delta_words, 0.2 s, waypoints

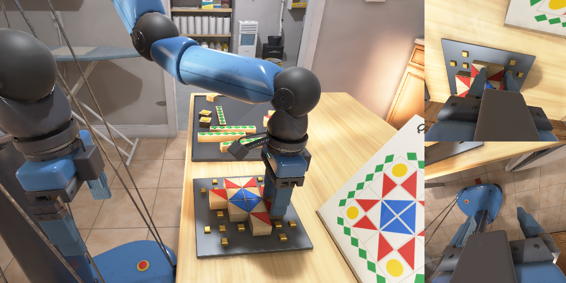R -182 298 271, 10 99 0, 2 0 -100, 94. L 127 362 376, 0 100 0, 10 0 -100, 42. Base. Camera 406, 1 52 85, 100 -1 0

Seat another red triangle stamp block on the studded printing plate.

R right 0 L right 0 tipaway 0 open 7 B500500500
